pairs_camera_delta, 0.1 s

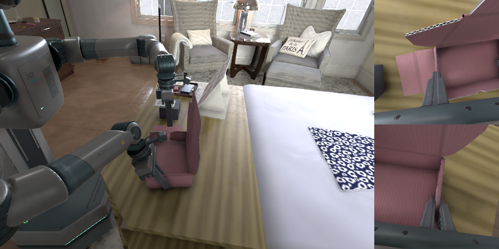R -77 214 757, 39 72 57, 8 59 -80, 8. L -77 -5 923, 3 88 48, 8 48 -87, 0. Base. Camera 641, 4 -81 -59

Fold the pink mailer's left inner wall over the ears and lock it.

R: position x=+0 y=+3 z=+1 rotation rx=-0.3 ry=-0.2 rz=+0.5 grip=-8 | L: position x=-13 y=-23 z=+57 rotation rx=+3.5 ry=-0.9 rz=+1.9 | base forward=+0 left=+0 turn_left=+0.0
